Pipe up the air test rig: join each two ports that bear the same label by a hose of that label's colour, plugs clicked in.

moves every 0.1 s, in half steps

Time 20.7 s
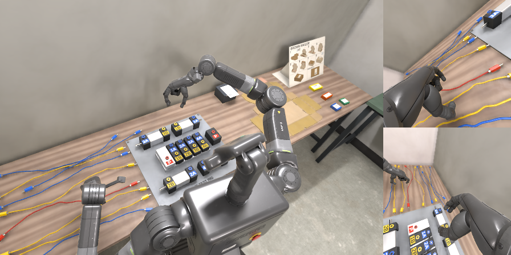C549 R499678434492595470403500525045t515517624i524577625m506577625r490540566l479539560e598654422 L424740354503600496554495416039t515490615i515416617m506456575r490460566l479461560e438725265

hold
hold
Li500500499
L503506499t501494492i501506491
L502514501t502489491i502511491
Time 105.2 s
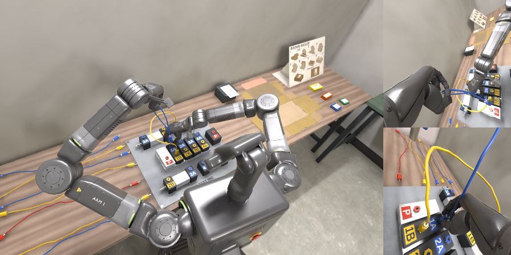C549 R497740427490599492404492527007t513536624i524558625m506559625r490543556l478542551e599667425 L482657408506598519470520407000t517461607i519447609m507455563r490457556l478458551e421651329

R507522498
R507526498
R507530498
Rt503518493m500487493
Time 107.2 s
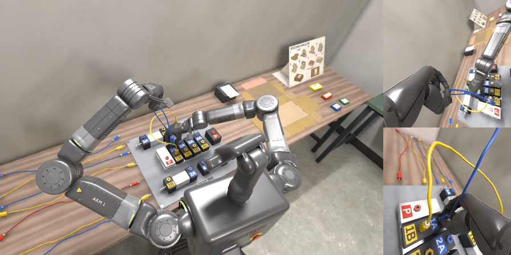C549 R497742427490599492404492527007t514537623i524559625m506560625r490543556l478542551e599668425 L481657408506598519470520407000t517461607i519447609m507455563r490457556l478458551e421651329

R500496500
R500494500
hold
Rt503517494i498492497m500491496
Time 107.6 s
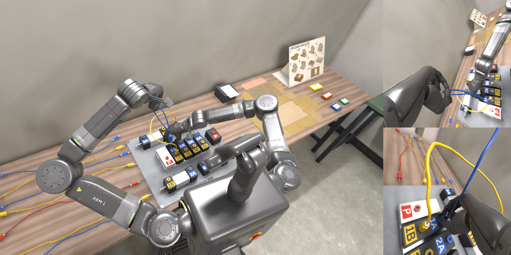C549 R497741427491599491404493527007t514537623i524559625m506560625r490543556l478542551e599668425 L481657409506598519470520407000t517461607i519447609m507455563r490457556l478458551e421651329

Rt503514496i498494498m500492497
hold
hold
hold
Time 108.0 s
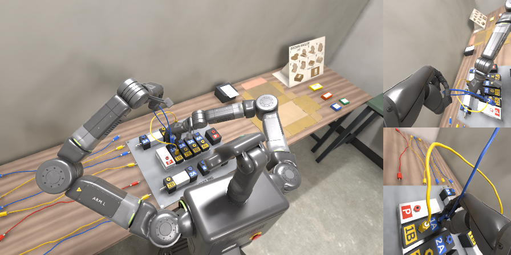C549 R497741427491599491404493527008t514536624i524559625m506559625r490543556l478542551e599668425 L481657408506598519470520407000t517461607i519447609m507455563r490457556l478458551e421651329

hold
Rt502512496i499494498m500494497
R503498499t501505498i500498499m500498499
Rt500499500i500501500m500501500
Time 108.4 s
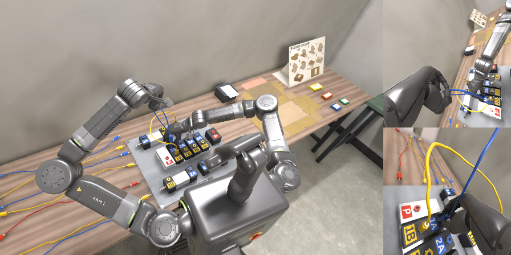C549 R497741427491599492404493527008t514536624i524559625m506560625r490543556l478542551e599668425 L481657409506598519470520407000t517461607i519447609m507455563r490457556l478458551e421651329

Rt500499500m500501500
Rt500498500i499502500m500502500
Rt500498500i499503500m500502500
Rt500494500i500505500m500505500r500500501l500499501
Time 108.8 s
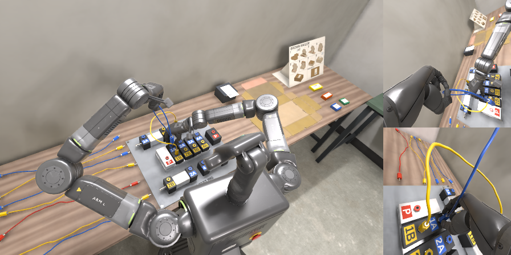C549 R497741427490599492404493527014t514534624i524562625m506562626r490543556l478542551e599668425 L481657408506598519470520407000t517461607i519447609m507455563r490457556l478458551e421651329

Rt501491500i500510500m500509500r500498503l501498503
Ri500507500m500506500r500497504l501498506
Ri500503500r500498507l501499503
Ri500499500l501498503
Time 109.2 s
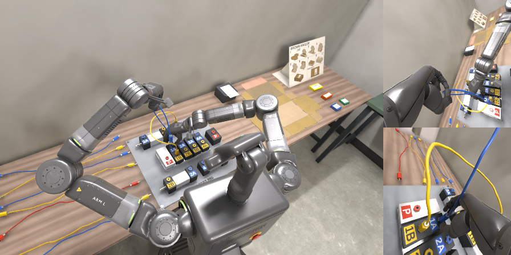C549 R497741427490599492404493527030t515525624i524571625m506570626r490540561l478540556e599668425 L481657409506598519470520407000t517461607i519447609m507455563r490457556l478458551e421651329

Rr500500504l501499503
hold
Rr500500502
R503496499l500500501
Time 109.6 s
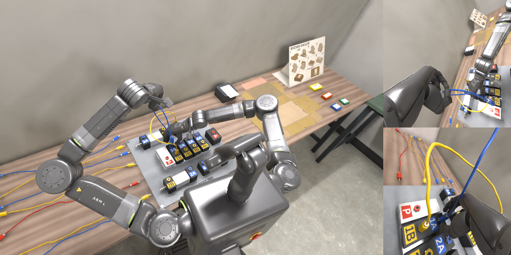C549 R497741427490599492404493527030t515525624i524569625m506570626r490540565l479539558e599668425 L481657409506598519470520407000t517461607i519447609m507455563r490457556l478458551e421651329

R504484506l500500501
R507466515
R514448522e518476496
R520436522e523466493
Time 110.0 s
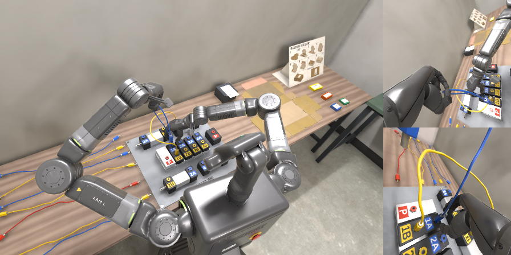C549 R499735430490599492404493527030t515525624i524569625m506570626r490540566l479539559e601665425 L481657409506598519470520407000t517461607i519447609m507455563r490457556l478458551e421651329

R537426509
R554420491
R564416480499502497500
R564416476497504497500
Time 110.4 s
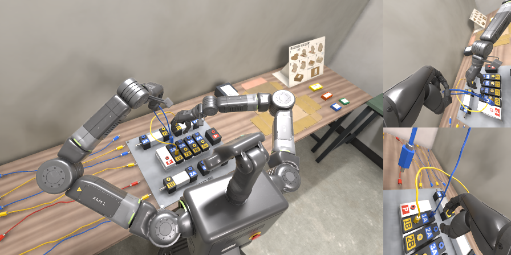C549 R508719430491599492404493528030t515525624i524569625m506570626r490540566l479539559e613657421 L481657409506598519470520407000t517461607i519447609m507455563r490457556l478458551e421652330

R552422473489508494500e544462477
R540428476483516488500
R527442478478520484500
R514452477478522484500
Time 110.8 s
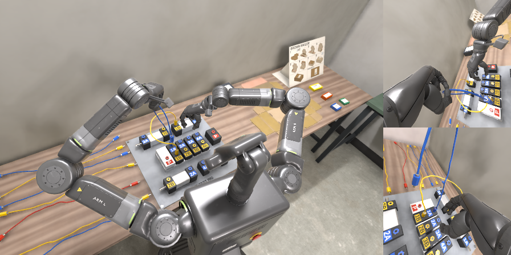C549 R518704425497598482407504538030t515525624i524569625m506570626r490540566l479539559e620650417 L482657408506598519470520407000t517461607i519447609m507455563r490457556l478458551e421651329

R503456473478522484500
R493458466478522484500
R470472453482516490500e455464495
R449486444491508495500
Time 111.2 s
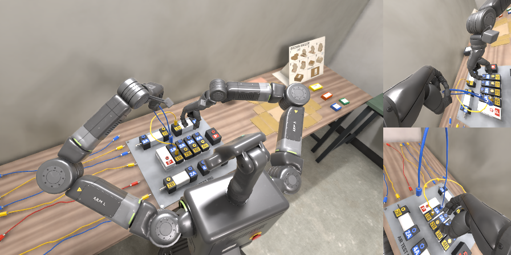C549 R516696418503595468415519549030t515525624i524569625m506570626r490540566l479539559e614642416 L482657409506598519470520407000t517461607i519447609m507455563r490457556l478458551e421652329

R449496451
R463498466
R483500483500500500500
hold
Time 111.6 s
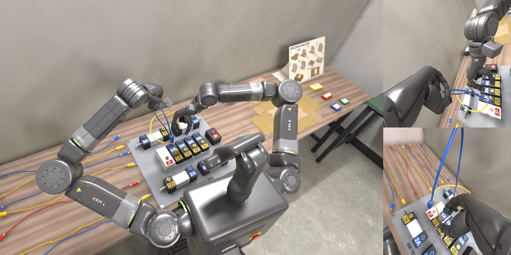C549 R508696410504594467416521550030t515525624i524569625m506570626r490540566l479539559e606639416 L481657408506598519470520407000t517461607i519447609m507455563r490457556l478458551e421652330

hold
hold
hold
hold
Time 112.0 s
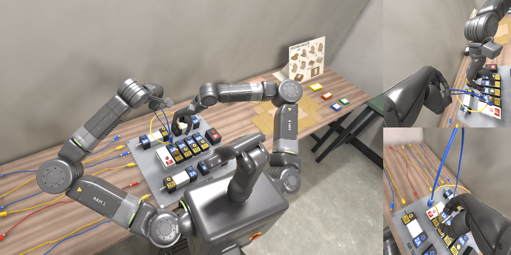C549 R508696410504594467416521550030t515525624i524569625m506570626r490540566l479539559e606639416 L481657409506598519470520407000t517461607i519447609m507455563r490457556l478458551e421652330

hold
hold
hold
hold
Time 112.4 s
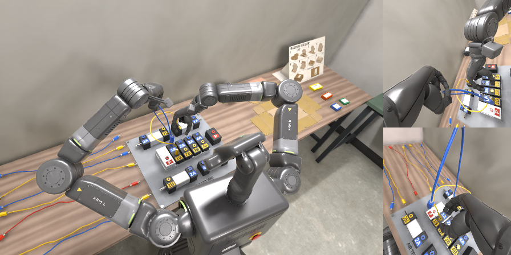C549 R508696410504594467416521550030t515525624i524569625m506570626r490540566l479539559e606639416 L481657409506598519470520407000t517461607i519447609m507455563r490457556l478458551e421652329

hold
hold
hold
hold
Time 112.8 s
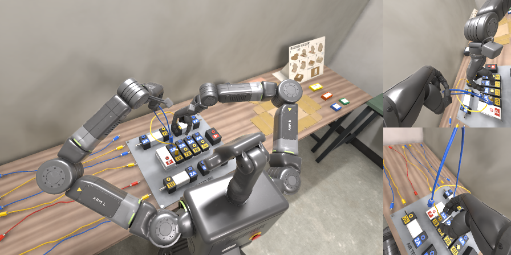C549 R508696410504594467416521550030t515525624i524569625m506570626r490540566l479539559e606639416 L481657409506598519470520407000t517461607i519447609m507455563r490457556l478458551e421652329

hold
hold
hold
hold
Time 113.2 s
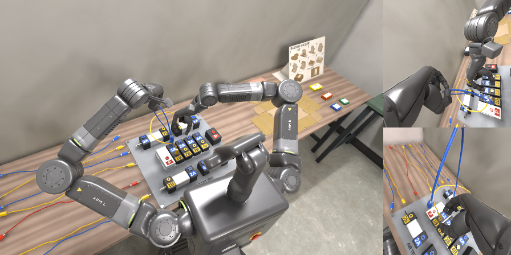C549 R508696410504594467416521550030t515525624i524569625m506570626r490540566l479539559e606639416 L481657409506598519470520407000t517461607i519447609m507455563r490457556l478458551e421652329

hold
hold
hold
hold
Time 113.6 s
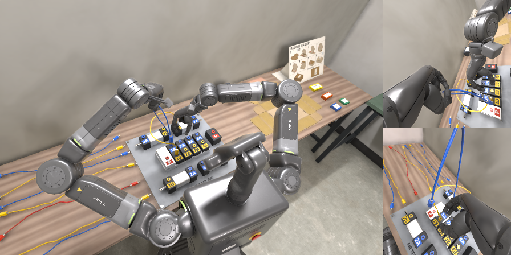C549 R508696410504594467416521550030t515525624i524569625m506570626r490540566l479539559e606639416 L481657409506598519470520407000t517461607i519447609m507455563r490457556l478458551e421652329

hold
hold
hold
hold
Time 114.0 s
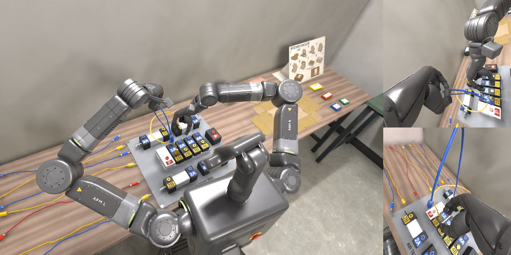C549 R508696410504594467416521550030t515525624i524569625m506570626r490540566l479539559e606639416 L481657409506598519470520407000t517461607i519447609m507455563r490457556l478458551e421652329

R489500490498502506500t500498500i500501500m500501499
R475502481496502511500
R462498468495500515500m500501500e482500502
R457494460495500515500e477494500
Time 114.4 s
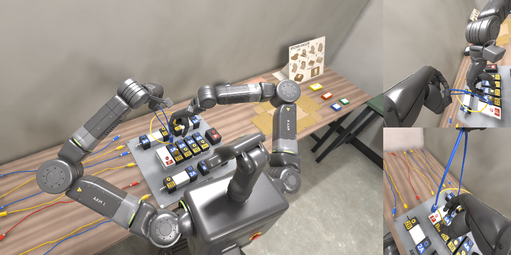C549 R503697407497593464415517550032t515523624i524570625m506570625r490540566l479539559e604640416 L481657409506598519470520407000t517461607i519447609m507455563r490457556l478458551e421652329

R466490463
R479490469499500504500
R491490484
hold
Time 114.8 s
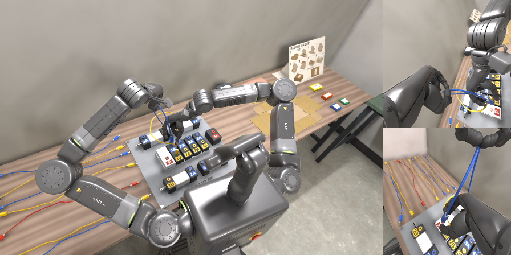C549 R497695400494593463414514549032t515523624i524570625m506571625r490540566l479539559e600638416 L481657408506598519470520407000t517461607i519447609m507455563r490457556l478458551e421651329

hold
hold
hold
hold
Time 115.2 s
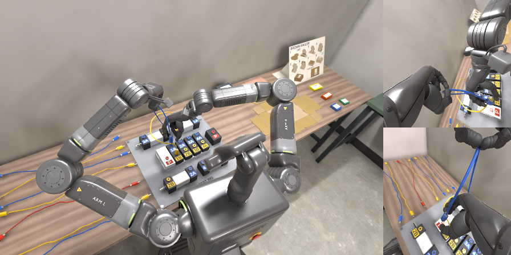C549 R497695400493593463414514549032t515523624i524570625m506571625r490540566l479539559e600638416 L481657409506598519470520407000t517461607i519447609m507455563r490457556l478458551e421651329

hold
hold
hold
hold
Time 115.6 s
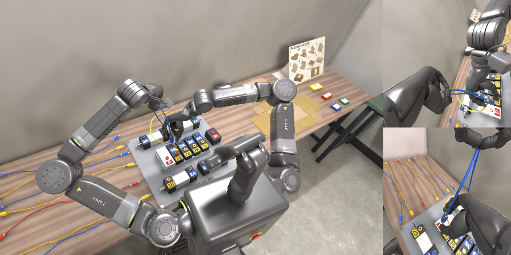C549 R497695400493593463414514549032t515523624i524570625m506571625r490540566l479539559e600638416 L481657408506598519470520407000t517461607i519447609m507455563r490457556l478458551e421651329

hold
hold
hold
hold
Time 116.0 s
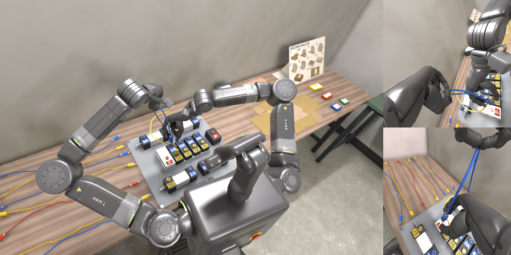C549 R497695400493593463414514550032t515523624i524570625m506571625r490540566l479539559e600638416 L481657408506598519470520407000t517461607i519447609m507455563r490457556l478458551e421651329

hold
hold
hold
hold
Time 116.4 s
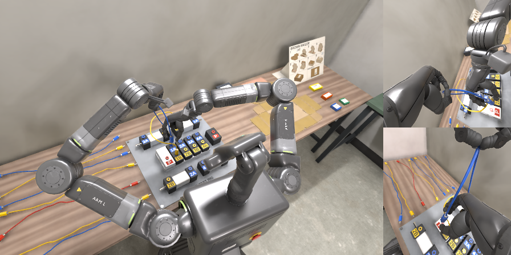C549 R497695400493593463414514550032t515523624i524570625m506571625r490540566l479539559e600638416 L481657408506598519470520407000t517461607i519447609m507455563r490457556l478458551e421651329

hold
hold
hold
hold
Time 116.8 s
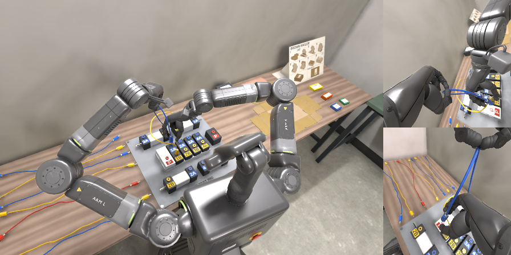C549 R497695400493593463414514550032t515523624i524570625m506571625r490540566l479539559e600638416 L481657408506598519470520407000t517461607i519447609m507455563r490457556l478458551e421651329

hold
hold
hold
hold
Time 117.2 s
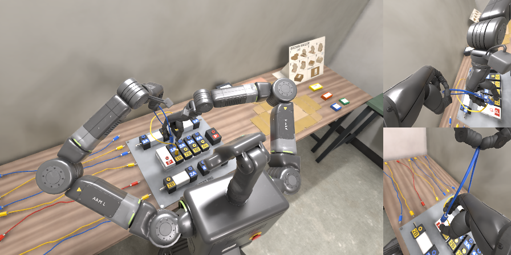C549 R497695400493593463414514550032t515523624i524570625m506571625r490540566l479539559e600638416 L481657408506598519470520407000t517461607i519447609m507455563r490457556l478458551e421651329

hold
hold
hold
hold
